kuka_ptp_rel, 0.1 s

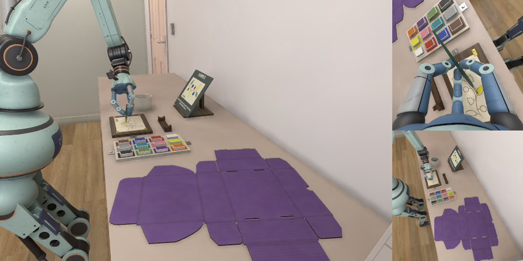R joints -25 26 130 -53 51 -47, 314 0 83, 0 -63 -78, -48 68 -55, 10, tips 0 -13 146, 10 6 145, -12 7 147. Torso joints 278. Base. Camera 237 -1127 418, 28 89 -35, 96 -30 0

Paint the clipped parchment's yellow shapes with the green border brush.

PTP_REL {A1 -0.10, A2 -0.16, A3 0.46, A4 -0.13, A5 -0.15, A6 0.34}
GRIP(0.0)
